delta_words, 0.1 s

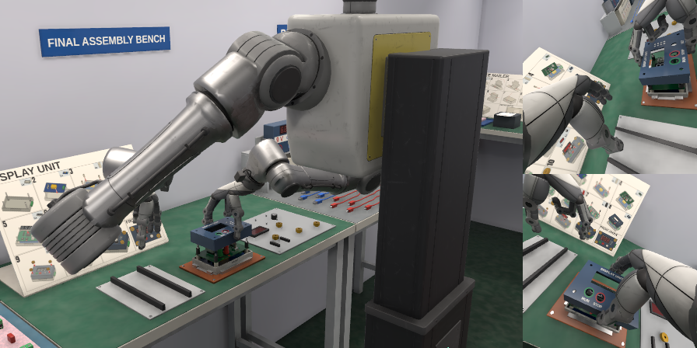R -102 524 1271, -13 98 -15, -74 1 68, 82, tips 11 2 134, 26 100 135, 7 100 135, -11 46 60. L -275 510 1203, 0 100 0, -3 0 -100, 84, tips 11 -1 133, 26 -101 135, 7 -101 135, -11 -43 71. Base. Camera 1418, 0 28 96, 100 0 0

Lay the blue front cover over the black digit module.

R right 2 down 3 tipaway 0 close 15t503530498i499485500m499487499r500499501 L open 1t500500500i500500500m500500500r500500500 B500500500
